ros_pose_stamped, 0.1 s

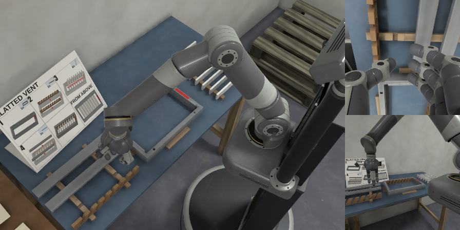R 521 310 121, 9 -2 -100, 96 -25 9, 21, tips 0 -23 176, 30 21 178, 0 21 178, -30 21 178. Camera 76 880 1392, 22 -54 -81, -89 -46 6
pose: {position: {x: 0.5205, y: 0.3103, z: 0.1206}, orientation: {x: 0.791, y: 0.610, z: 0.028, w: 0.036}}
gripper: {position: 0.0208}
thumb: {thumb_x: 0.0000, thumb_y: -0.0234, thumb_z: 0.1758}
index: {index_x: 0.0303, index_y: 0.0208, index_z: 0.1782}
middle: {middle_x: 0.0000, middle_y: 0.0207, middle_z: 0.1781}
ring: {ring_x: -0.0303, ring_y: 0.0208, ring_z: 0.1779}

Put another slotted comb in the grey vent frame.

pose: {position: {x: 0.5064, y: 0.3712, z: 0.1215}, orientation: {x: 0.790, y: 0.611, z: 0.030, w: 0.035}}
gripper: {position: 0.0206}
thumb: {thumb_x: 0.0000, thumb_y: -0.0226, thumb_z: 0.1760}
index: {index_x: 0.0303, index_y: 0.0202, index_z: 0.1781}
middle: {middle_x: 0.0000, middle_y: 0.0202, middle_z: 0.1780}
ring: {ring_x: -0.0303, ring_y: 0.0209, ring_z: 0.1778}
